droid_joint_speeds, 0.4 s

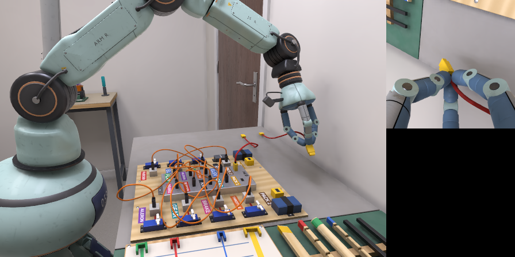R joints -1 39 74 -34 57 -55, 616 -105 121, 11 -46 -88, 29 86 -42, 3, tips 0 -8 147, 9 5 147, -8 5 148. Torso joints 270. Base. Camera 227 -670 367, 15 94 -31, 99 -17 -4

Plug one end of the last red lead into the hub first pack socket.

[0.21, -0.62, 0.91, 0.51, -0.59, 1.04, 1.00, 0.000, 0.000, 0.000, 0.000, 0.000, 0.000, 0.000, 0.000, 0.000, 0.000, 0.000, 0.000, 0.000]
